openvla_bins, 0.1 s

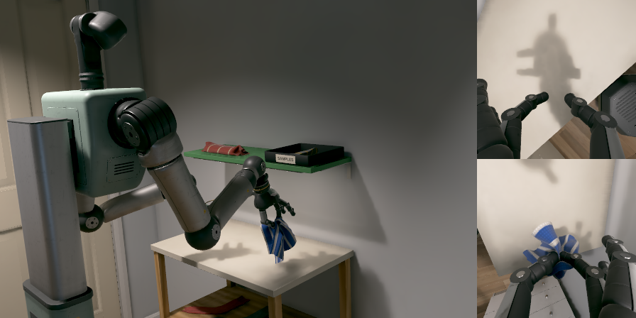R 127 228 1740, 32 86 40, 65 -50 57, 0, tips 0 -5 145, 23 78 145, 0 12 147, -23 77 145. L -111 285 1882, 34 85 41, -14 48 -87, 25, tips 0 22 145, 23 -102 129, 0 -20 146, -23 -101 131. Base. Camera 701, -6 -98 -18

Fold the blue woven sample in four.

128 128 128 128 128 128 0 128 128 128 128 128 128 128 128 128 128 128 128 128 128 128 128 128 128 49 128 128 128 128 128 128 128 128 128 128 128 128 128 128 128
